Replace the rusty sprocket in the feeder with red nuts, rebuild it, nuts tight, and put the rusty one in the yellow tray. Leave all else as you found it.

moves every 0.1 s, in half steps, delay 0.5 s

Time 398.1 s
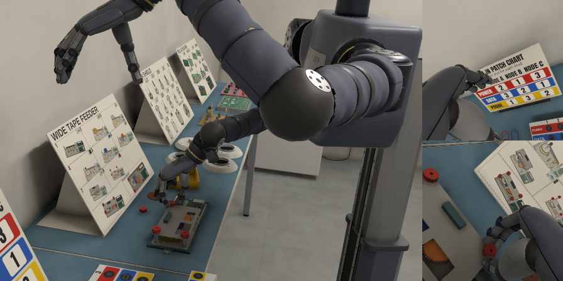C520 R483661560500600499400500498013t512533624i524561625m506562624r490543556l478542551e558616625 L458547451500600500599500511096t515512623i521394624m504394625r487393622l472396602e531541404

R500500500
hold
R500500500502512499500t511518494i497491497m499492497
R500500500500536500500
R500500500500544500500
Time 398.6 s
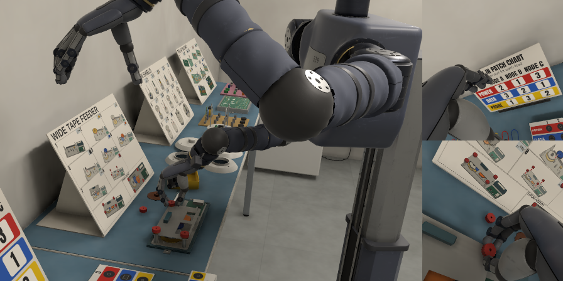C520 R483661560500600499403500526012t512534623i525561625m506562624r490543556l478542551e561621614 L457547451500600500599500511096t515512623i521394624m504394625r487393622l472396602e531541404

R500500500500526500500
Rt512518494m500493497
hold
hold
hold
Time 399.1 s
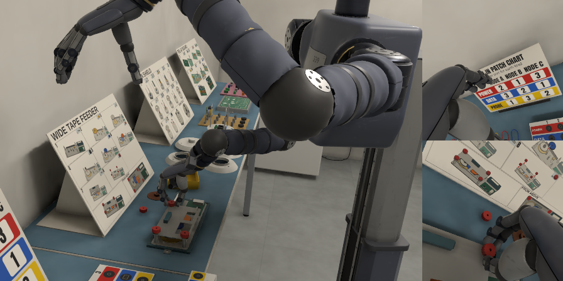C520 R483661560500600500411500545013t512534624i524561625m506561624r490543556l478542551e562624607 L458547450500600500599500511096t515512623i521394624m504394625r487393622l472396602e531541404

R500500500500526500500e492508471
R500500500500548500500
R500500500502536499500
hold
hold
